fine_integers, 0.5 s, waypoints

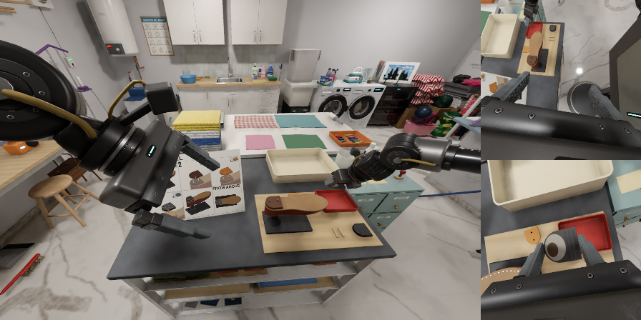R 603 -433 175, 51 1 -86, 3 -100 0, 61. L 313 41 465, 11 -65 -75, -98 6 -20, 110. Base. Camera 137 -4 665, 80 -4 -60, -5 -100 0
60308,-43305,17540,-30256,-416,-8212,6113,31319,4106,46503,17359,-19911,8521,11000,0,0,0

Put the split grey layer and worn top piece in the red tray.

61962,-49749,8173,-30280,-279,-8309,5127,31361,4110,46484,17360,-19912,8514,11000,21,-1,-2
